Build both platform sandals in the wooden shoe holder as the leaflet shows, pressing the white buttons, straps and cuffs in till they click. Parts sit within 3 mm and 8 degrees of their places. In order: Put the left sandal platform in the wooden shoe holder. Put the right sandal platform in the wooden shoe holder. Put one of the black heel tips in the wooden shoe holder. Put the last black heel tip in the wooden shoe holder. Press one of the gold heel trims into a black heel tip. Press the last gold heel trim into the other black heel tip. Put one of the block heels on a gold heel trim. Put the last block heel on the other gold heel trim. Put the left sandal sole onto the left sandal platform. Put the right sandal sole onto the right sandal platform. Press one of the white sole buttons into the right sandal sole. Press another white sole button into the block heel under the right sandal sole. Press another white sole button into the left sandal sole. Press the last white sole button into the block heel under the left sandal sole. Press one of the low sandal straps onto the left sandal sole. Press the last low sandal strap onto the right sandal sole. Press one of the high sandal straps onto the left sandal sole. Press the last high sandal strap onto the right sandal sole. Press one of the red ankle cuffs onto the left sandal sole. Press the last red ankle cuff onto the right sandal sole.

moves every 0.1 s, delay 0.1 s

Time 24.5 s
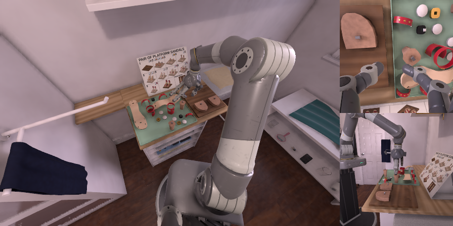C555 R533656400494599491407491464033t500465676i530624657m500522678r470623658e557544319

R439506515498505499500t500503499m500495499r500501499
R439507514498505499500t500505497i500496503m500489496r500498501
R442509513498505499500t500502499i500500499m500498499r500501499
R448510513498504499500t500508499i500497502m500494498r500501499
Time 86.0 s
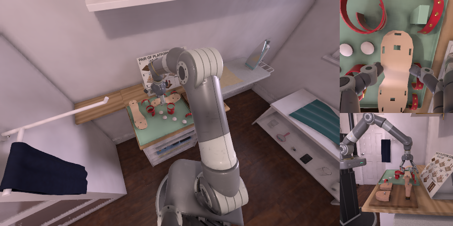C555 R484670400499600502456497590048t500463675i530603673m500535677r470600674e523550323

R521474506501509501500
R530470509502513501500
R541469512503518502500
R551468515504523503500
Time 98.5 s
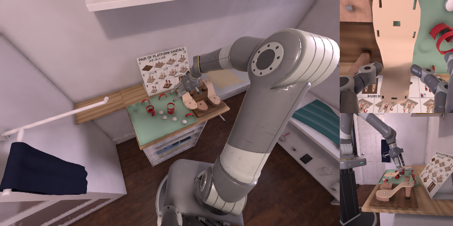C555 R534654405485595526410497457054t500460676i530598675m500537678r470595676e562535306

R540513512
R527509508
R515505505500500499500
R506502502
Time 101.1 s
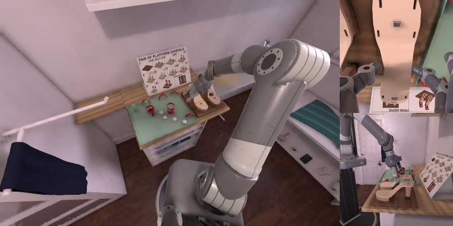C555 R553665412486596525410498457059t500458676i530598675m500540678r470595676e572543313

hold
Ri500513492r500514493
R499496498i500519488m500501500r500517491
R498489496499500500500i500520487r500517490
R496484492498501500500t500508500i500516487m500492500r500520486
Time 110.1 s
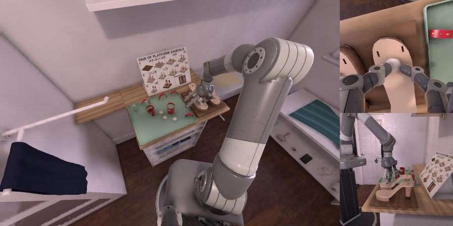C555 R560669396501600500402501481016t500479675i530616664m500519678r470615665e565542316

hold
Rt500496501
Rr500501499
R499499499
R494492496t500501500
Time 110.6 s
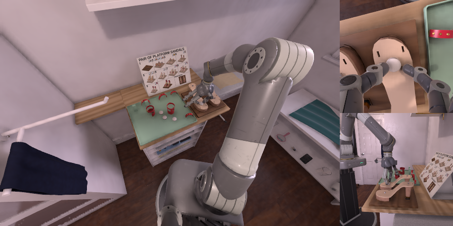C555 R560670396500600500402500481026t500473676i530625657m500523678r470625657e565542316

R486484492t500504500m500497500
R473480485t500504499i500499501m500495499r500499501
R461480478t500504500i500499500m500498500r500501500
R452485473t500504499i500499501m500495499r500499501
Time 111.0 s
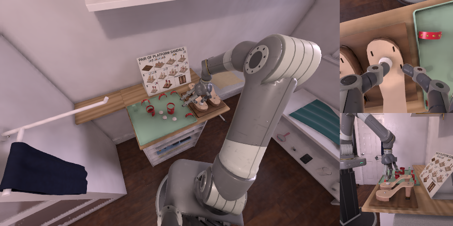C555 R553664392500600500402500481022t500475676i530625657m500520678r470624657e561538311

R446492470t500501500i500501499m500501500r500500499
R444503469
R445514469r500503497
R451523472r500503497
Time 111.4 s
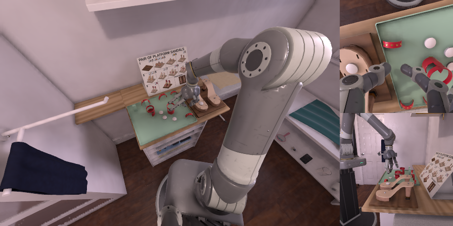C555 R530660379501600501402501481018t500478676i530625657m500519678r470621660e552532303

R459528477r500503497
R472525484r500503497
R484518491r500503497
R493510495r500503497
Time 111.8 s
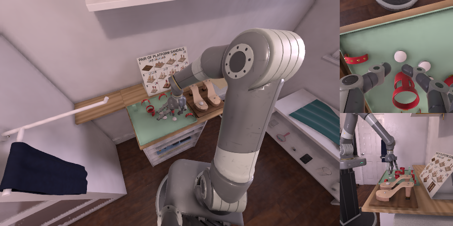C555 R513671368501600500402501481019t500478676i530625657m500520678r470619662e545534305

hold
Rr500506494
hold
R500501500
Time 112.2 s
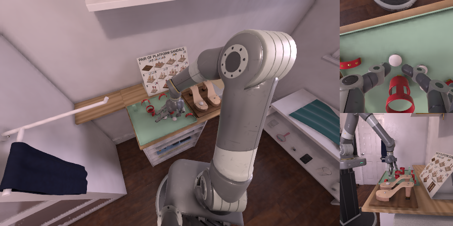C555 R510674367500600500402500481019t500478676i530625657m500520678r470618663e544534307

R500505500
R500511501500501500500
R500513501
R500513500
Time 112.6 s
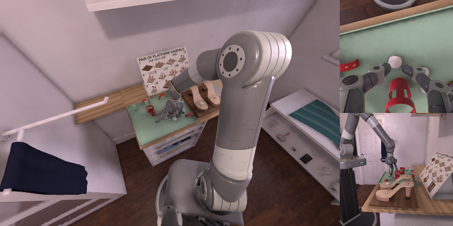C555 R510677367500600500402500482019t500478676i530625657m500520678r470619662e544535308

R500509499
R500506499
hold
hold
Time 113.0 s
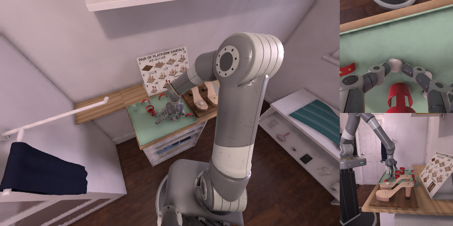C555 R510681367500600500402500482019t500478676i530625657m500520678r470619662e544537311

Rm500496500
hold
R500499500m500496500
Rm500495500
hold
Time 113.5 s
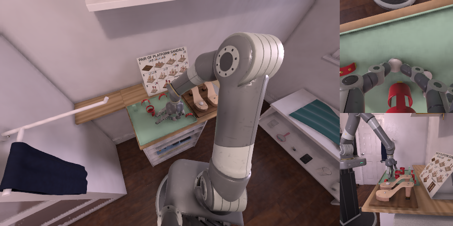C555 R510681367500600500402500482016t500478676i530625657m500517678r470619662e544537311

Rm500495500
Rt500503499i500499501m500497499
Rt500505498i500495504m500494497r500503497
Ri500493506r500501499
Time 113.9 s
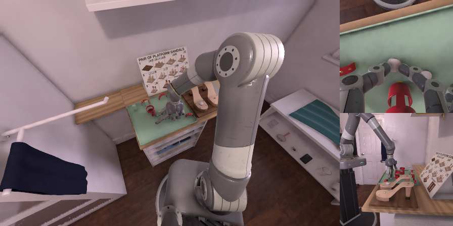C555 R510680367500600500402500482012t500478676i530625657m500513678r470619662e544537311

Rt500505498i500492506m500494497r500499500
R500500500i500492506m500494497r500499501
R500499500t500505499i500492506m500492497r500499501
Rt500506498i500492505m500491496r500499501
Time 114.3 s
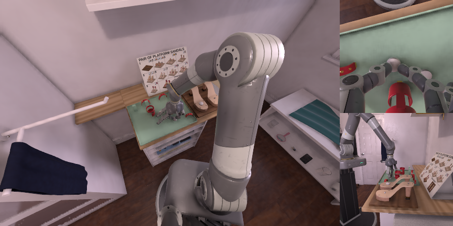C555 R510680367500600500402500482009t500480675i530616664m500512677r470614666e544537311

R500497500t500507498i500492505m500490496r500497502
R500494500t500508497i500492505m500489495r500496503
R500490500i500492504r500496502
R500487500i500492504r500496502
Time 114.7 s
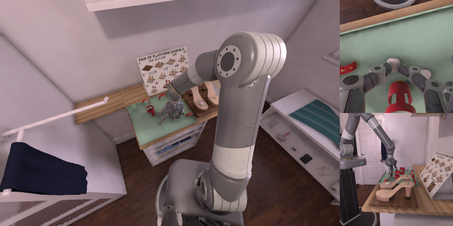C555 R510679367500600500402500482009t500480675i530606670m500512677r470612668e544536310

R500487500i500492504r500497502
R500490500r500493504
R500495500i500496503r500493504
Rr500495503
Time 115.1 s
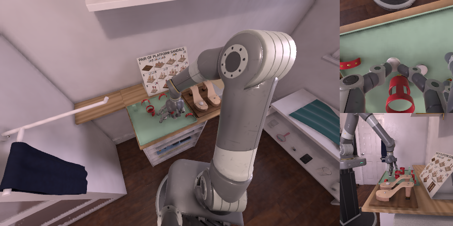C555 R510674367500600500402500482009t500480675i530597675m500512677r470607671e545534307

Ri500498501r500496502
hold
R501497501
R504486506r500498501
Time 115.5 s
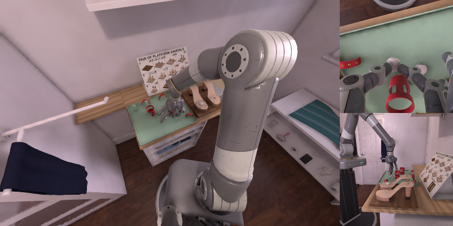C555 R510673367500600500402500482009t500480675i530594676m500512677r470600675e545534306

R508473512
R514467523
R520467534
R527471546
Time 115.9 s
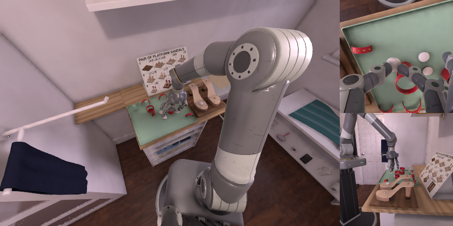C555 R515661375500600501402500482009t500480675i530594676m500512677r470598675e547532304

R531476553
R533482556
R534488556500500500500
R534493556
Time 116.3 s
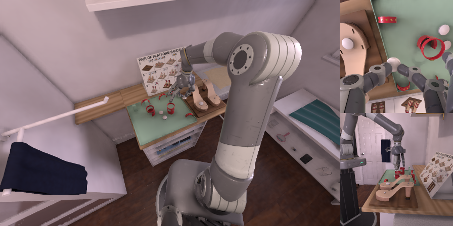C555 R528651398500600500402500482009t500480675i530594676m500512677r470598675e552537311

R533496554
R528500547
R522502538501499500500
R515502525
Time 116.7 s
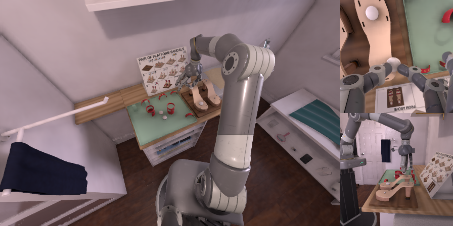C555 R541650420499600499402499481009t500480675i530594676m500512677r470598675e556550326

R509502514501500499500
R504501506
hold
hold
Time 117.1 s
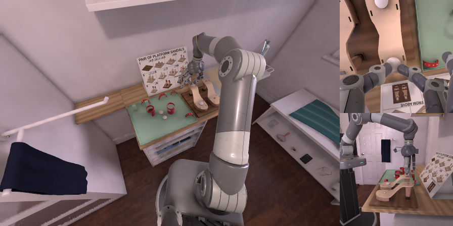C555 R545650426500600500402500481009t500480675i530594676m500512677r470598675e557556332

hold
R499501500
R499502501
R500503500
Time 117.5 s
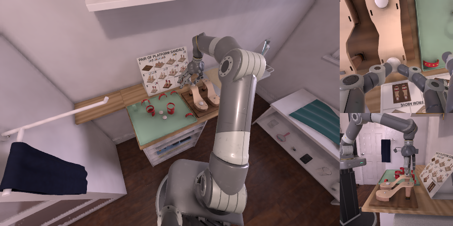C555 R545651426500600500402500481009t500480675i530594676m500512677r470598675e557556331

R501504500
R500505500
R500506500
R500506500
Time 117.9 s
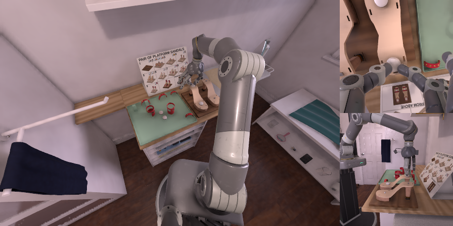C555 R545653427500600500402500481009t500480675i530594676m500512677r470598675e557557332

R500506500
hold
hold
hold
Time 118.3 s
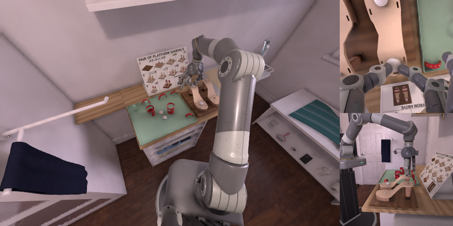C555 R545653427501600500402501481009t500481675i530594676m500513677r470598675e557557332

R499502499t500507498r500499500
R500500500t500504499i500508496m500493497r500506497
R500500500t500499500i500517491m500503499r500516490
Rt500495501i500522487m500509501r500516490
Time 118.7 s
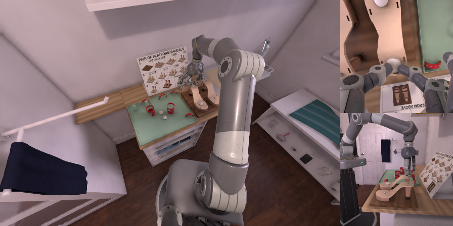C555 R545653426501600500402501481009t500481675i530598674m500513677r470601674e557557332

Rt500494502i500522485m500510501r500516489
Rt500493501i500515489r500514489
Rt500494501i500508493r500510492
Rt500494501
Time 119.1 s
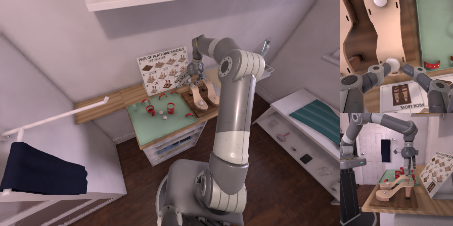C555 R545653426500600500402500481023t500476675i530623658m500522678r470621660e557557332

Rt500498501i500503498
R499498499t500501500i500504496
R494487494500504500500i500503498
R487477486500510500500t500504500m500497500
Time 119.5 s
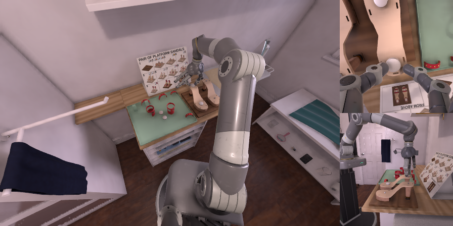C555 R544652426500600500402500482026t500474676i530624657m500523678r470625657e557557332

R475477474500518500500t500503499i500499501m500496499r500499501
R466484464500524500500t500503500i500499501m500498500r500500499
R459492458500529500500t500503499m500495499r500499501
R456498454499532500500t500501500m500500501r500501499
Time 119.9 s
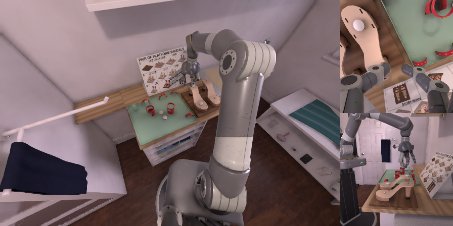C555 R532644413500600501401500513020t500477676i530623658m500520678r470624658e552546322

R455505452499532500500m500501500
R456511453499532500500
R456517453499533500500m500501500
R456522454500532501500
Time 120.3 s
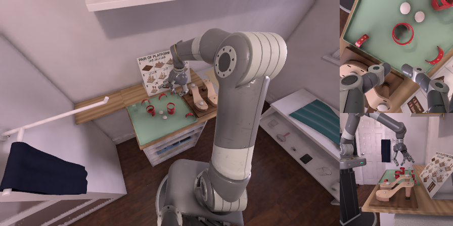C555 R513647392501600500419500559019t500477675i530624657m500520678r470625657e543536309

R459528457500530501500
R464532462499526500500
R474537473499519500500
R485538484500511501500
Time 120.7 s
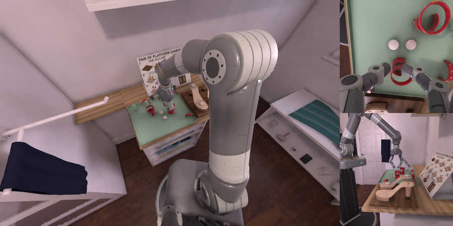C555 R495661374501600500451500587020t500477676i530625657m500520678r470625657e534533303

R494533493500505501500
R499524498
R500512500
R500503500
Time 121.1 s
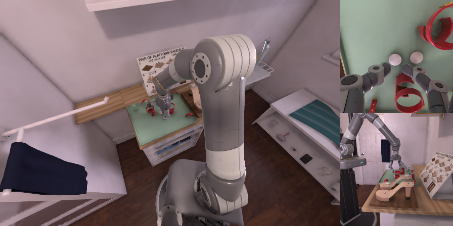C555 R493674371500600500458500591020t500477676i530625657m500520678r470625657e530537308

hold
hold
R500506500
R501511500500501500500
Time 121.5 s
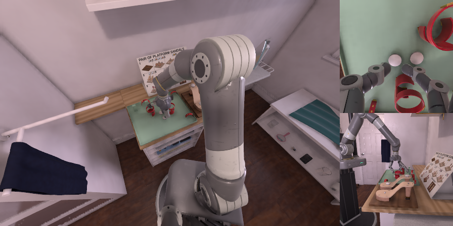C555 R493674371500600500458500591020t500477676i530625657m500520678r470625657e530537309

R501513500
R500513499
R500510499
R500505500
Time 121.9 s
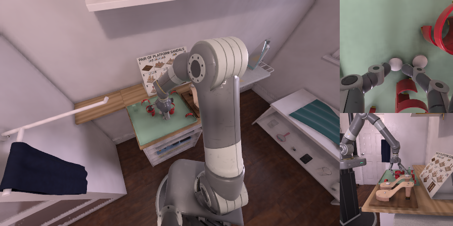C555 R493680371500600500459500591020t500477676i530625657m500520678r470625657e528540312

R500502500
hold
hold
Rt500504500m500495500
hold
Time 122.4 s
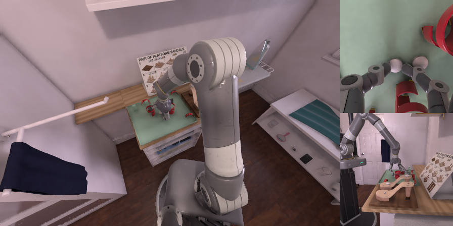C555 R493681371500600500459500591020t500477676i530625657m500520678r470625657e528540312

R500499500t500504500m500495500
Rt500501500m500497499
Rt500503499i500498502m500493497r500496504
Ri500495504r500493506
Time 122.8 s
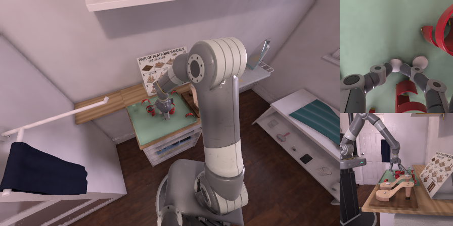C555 R493680371500600500459500591013t500480676i530625657m500516678r470625657e528540312

Ri500494505r500493506
Rt500502499i500495504
R501500500t500502499i500494504r500495504
R500499500t500503499i500493505m500495498r500495504
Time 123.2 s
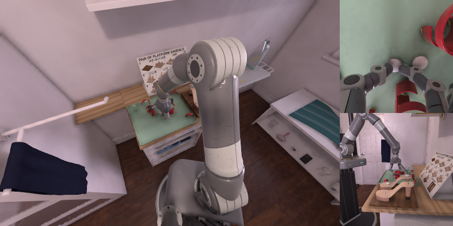C555 R493680371500600500459500591010t500481675i530618662m500514677r470618663e528540312

R500497500i500492505m500493497r500494504
R500495500t500504498i500492505m500492497
R500493500t500505498i500492505m500491497r500495503
R500489500t500506497i500492505m500490496r500493504
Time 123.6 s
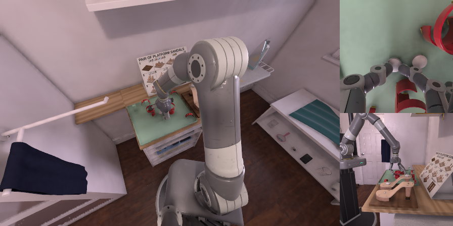C555 R493679371500600500459500591009t500481675i530609669m500514677r470611668e528540311

R500486500t500507497i500492504r500492505
R500488500i500492504r500492505
R500492500i500493503r500492504
Ri500495503
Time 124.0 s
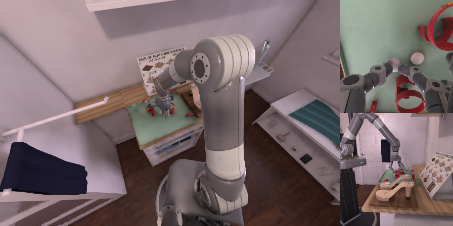C555 R493674371500600500459500591009t500481675i530599674m500513677r470602673e529537309

hold
Rr500496502
hold
R502491500500501500500
R503477501
